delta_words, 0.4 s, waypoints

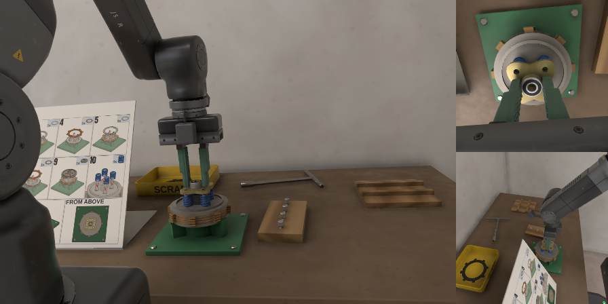R -76 195 678, 0 100 0, 99 0 -15, 25. Base. Camera 1128, -2 21 98, 100 8 0

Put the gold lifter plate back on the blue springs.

R right 2 down 6 tipaway 0 open 11 B500500500
